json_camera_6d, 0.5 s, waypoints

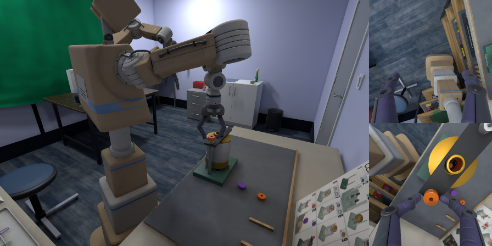R 114 55 789, 0 92 39, 100 -1 3, 39, tips 0 -28 146, 0 27 146. L -85 -241 1196, 0 92 39, 59 31 -74, 126, tips 0 75 146, 0 -74 147. Base. Camera 590, 0 -92 -38
{"right": {"position": [0.114, 0.055, 0.789], "rotation": [-0.031, -0.388, 0.921, 1.000, -0.014, 0.028], "gripper": 0.039, "thumb": [0.000, -0.028, 0.146], "index": [0.000, 0.027, 0.146]}, "left": {"position": [-0.085, -0.241, 1.196], "rotation": [0.806, -0.229, 0.547, 0.592, 0.310, -0.744], "gripper": 0.126, "thumb": [0.000, 0.075, 0.146], "index": [0.000, -0.074, 0.147]}, "base": [0.000, 0.000, 0.000]}

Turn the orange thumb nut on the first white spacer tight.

{"right": {"position": [0.115, 0.055, 0.789], "rotation": [0.036, -0.388, 0.921, 0.999, 0.013, -0.033], "gripper": 0.026, "thumb": [0.000, -0.019, 0.146], "index": [0.000, 0.019, 0.146]}, "left": {"position": [-0.085, -0.241, 1.196], "rotation": [0.806, -0.230, 0.546, 0.593, 0.309, -0.744], "gripper": 0.126, "thumb": [0.000, 0.075, 0.146], "index": [0.000, -0.074, 0.147]}, "base": [0.000, 0.000, 0.000]}
